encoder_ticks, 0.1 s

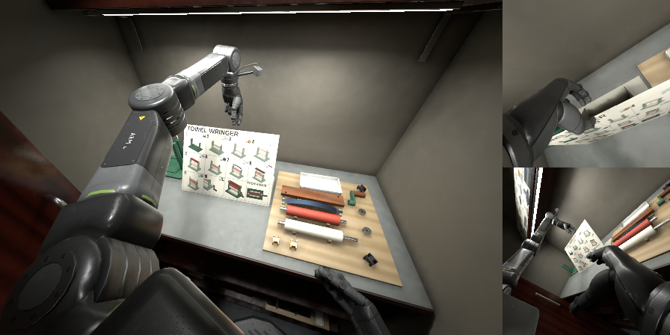R joints -31 12 -2 139 -87 58 -162, 198 -20 182, -28 96 6, 96 27 3, 96, tips 15 -12 123, 21 106 124, 4 106 125, -13 107 122, -28 104 102. L joints 107 43 -96 39 89 -93 19, 557 470 288, -40 -18 -90, -82 -38 44, 30, tips 15 -24 124, 24 -69 125, 7 -69 125, -10 -41 66, -21 -39 60. Torso joints 388. Base. Head 34 40. Camera 60 51 590, 63 43 -65, 57 -82 0
1693,2183,2020,3629,1063,2710,201,96,15,-12,123,21,106,124,4,106,125,-13,107,122,-28,104,102,3264,2537,956,2486,3063,990,2266,30,15,-24,124,24,-69,125,7,-69,125,-10,-41,66,-21,-39,60,388,0,0,2048,2440,2504

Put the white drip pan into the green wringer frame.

1692,2183,2020,3629,1064,2710,201,96,15,-12,123,21,106,124,4,106,125,-13,107,122,-28,104,102,3282,2538,909,2596,3036,1078,2424,28,15,-25,124,24,-68,125,7,-68,125,-10,-41,66,-21,-39,60,388,0,0,2048,2440,2504
